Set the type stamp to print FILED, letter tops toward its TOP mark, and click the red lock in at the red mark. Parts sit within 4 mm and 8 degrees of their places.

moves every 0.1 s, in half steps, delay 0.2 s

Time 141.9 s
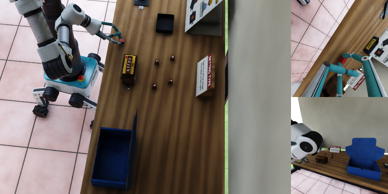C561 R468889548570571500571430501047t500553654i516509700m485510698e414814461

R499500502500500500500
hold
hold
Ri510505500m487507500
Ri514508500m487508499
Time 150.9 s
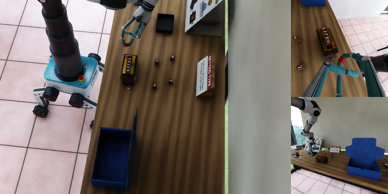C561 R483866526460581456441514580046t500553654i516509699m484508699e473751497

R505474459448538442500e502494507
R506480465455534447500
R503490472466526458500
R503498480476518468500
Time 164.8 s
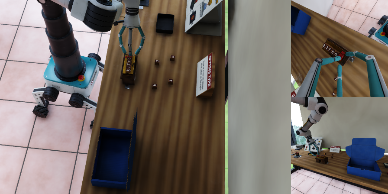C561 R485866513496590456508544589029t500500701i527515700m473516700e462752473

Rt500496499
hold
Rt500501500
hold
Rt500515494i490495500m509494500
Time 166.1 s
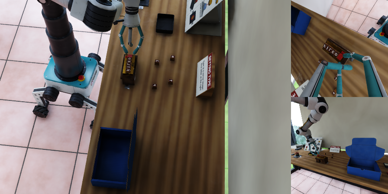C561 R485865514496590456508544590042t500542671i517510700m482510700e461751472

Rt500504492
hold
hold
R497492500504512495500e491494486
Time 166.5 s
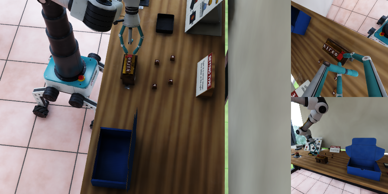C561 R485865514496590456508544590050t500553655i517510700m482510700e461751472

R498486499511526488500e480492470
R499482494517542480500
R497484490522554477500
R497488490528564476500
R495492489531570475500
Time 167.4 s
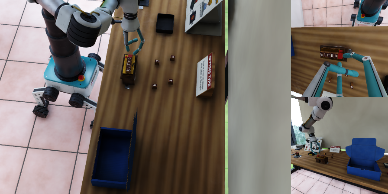C561 R485863513498598479560518578050t500553654i517510700m482510700e447752455

R498506496522548494500
R497508498515534496500
R500506500508520499500
hold
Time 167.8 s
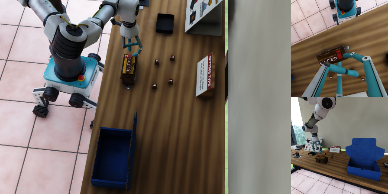C561 R484864512499600496586503552050t500553654i517510700m482510700e437755446

hold
hold
R498498503
hold
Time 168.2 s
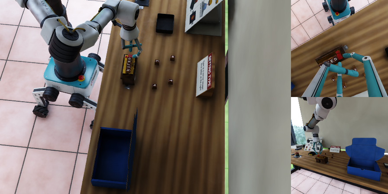C561 R485865512499600500590500544050t500553654i517510700m482510700e435756444

hold
hold
R498498503
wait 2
R498498503t500483519i506503500m494503500
hold
Rt500481518m496503500
Rt500479516
Rt500478515
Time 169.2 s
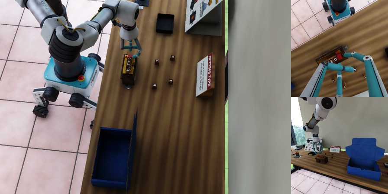C561 R484865512499600500590500544047t500540671i522513700m478512700e435756444

Rt500477514
Rt500476512
Rt500479509
hold
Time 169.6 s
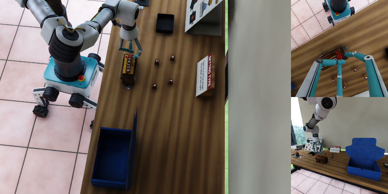C561 R484865512499600500590500544031t500512690i523513700m477513700e435756444

hold
hold
Rt500502500i490494500m511493500
Ri487493500m513492500
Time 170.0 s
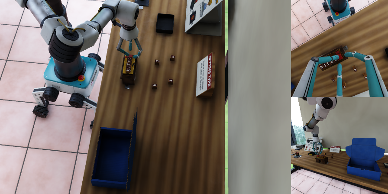C561 R484865512499600500590500544029t500491699i523513700m477513700e435756444

Ri487493500m513492500
Ri490495499m509495499
hold
Ri497498500m502499500
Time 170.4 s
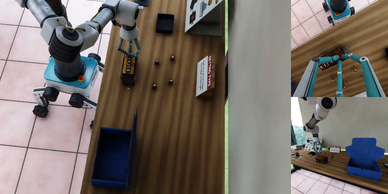C561 R484865512499600500590500544006t500493699i510506700m491505700e435756444

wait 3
R499504502
R499510502
R499514502
R499514502
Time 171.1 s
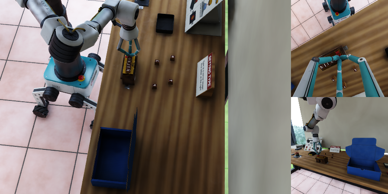C561 R484865512499600500590500544001t500493699i506504700m494504700e435756444

R496514502m501500500
R496520502
R494522501t500502500i499501500m502501500
R494526501i498501501m503502501
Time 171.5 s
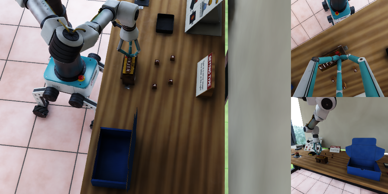C561 R485866512500600500590500544001t500493699i506503699m494503699e435757445

Rt500503501i498502501m503503501
Rt500504501m504503501
hold
hold
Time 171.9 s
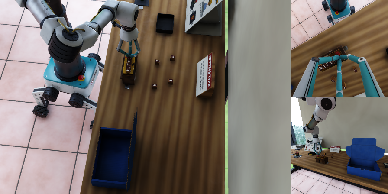C561 R485866512500600500590500544001t500493699i506503699m494503699e435758445

hold
R499520502
R499516502
R499506502
R500498503t500499499i500498499m501499499e497494498
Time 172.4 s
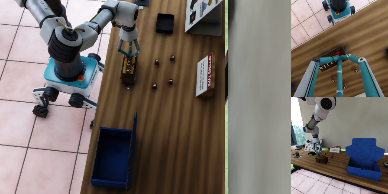C561 R484866512500600500590500544001t500495700i506504700m494504700e435758445

R500490503t500497499i499497499m501498499e497490498
R500482503t500497498i499496498m501497498e495488496
Rt500500499i499499500m501499500e494492495
R496488502t500501500i499501500
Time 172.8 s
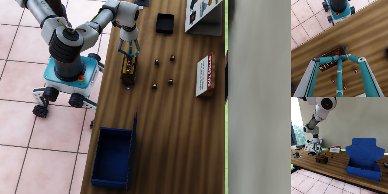C561 R485866512499600500590501544001t500493699i506503699m494503700e435757445

Rt500502501
Rm500501500
hold
R499504502
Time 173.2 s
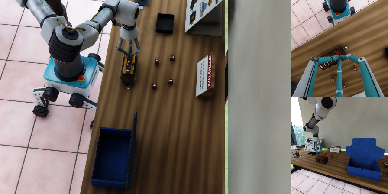C561 R485864512499600500590500544001t500492699i506503699m494503700e435756444

R499510502
R499506502
R498494503
R498488503
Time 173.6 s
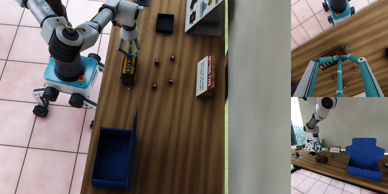C561 R484865512499600500590501544001t500493700i506503699m494504700e435756444

hold
R499494502
hold
hold
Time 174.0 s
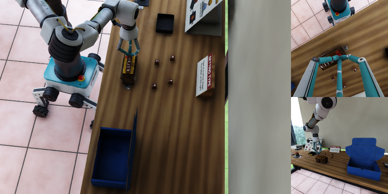C561 R484864512499600500590500544001t500493700i506503699m494504700e434756444

hold
hold
hold
R499498504
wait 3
R499478502t500499500i501500500m499500500
R499456502t500493500i506503500m495503500
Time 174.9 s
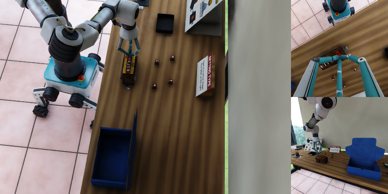C561 R485864512499600500590500544001t500493700i506503699m494504700e434756444

R500428503t500488500i510506500m490506500
R500410503t500485500i514508500m487508500
R498404503t500484500i515509500m485509500
R498408503t500484500i515509500m485509500e483450490
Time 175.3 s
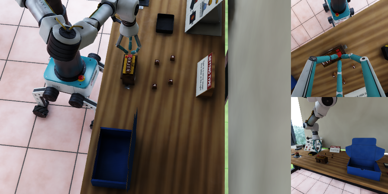C561 R485856512500600500590500544020t500483700i514508699m486508700e433753444

R498426503t500484500i515509500m485509500e486456492
R499444502t500484500i515508500m485508500
R499466502t500483500i515508500m485508500
Rt500483500i515509500m485508500
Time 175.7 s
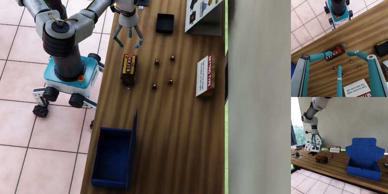C561 R485842512500600500590500544064t500461700i533519700m467519700e431745442

Rt500483500i515509500m485509500
Rt500484500i515509500m485509500
Rt500484500i515508500m485509500
Rt500484500i514508500m486508500
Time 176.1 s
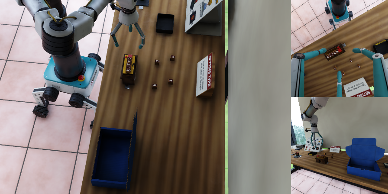C561 R485839512500600500590500544110t500438700i553531700m447530700e431742442

Rt500484499i514508499m486508499
Rt500484499i514509499m486508499
Rt500485500i514508500m486508500
Rt500490500m491505500
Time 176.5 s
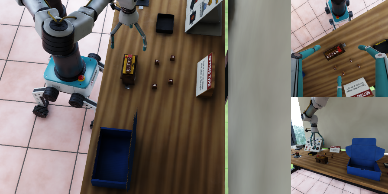C561 R485839512499600500590500544148t500419700i570540700m430540700e431742442

hold
hold
hold
hold
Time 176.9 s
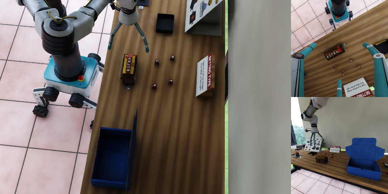C561 R485839512499600500590500544175t500404699i584548700m417548700e431742442

hold
hold
hold
hold
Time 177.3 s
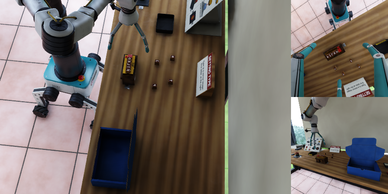C561 R485839512499600500590500544175t500404699i584548700m417548700e431742442

hold
hold
hold
hold
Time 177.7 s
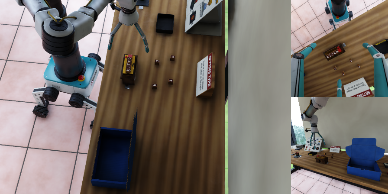C561 R485839512499600500590500544175t500404699i584548700m417548700e431742442

done
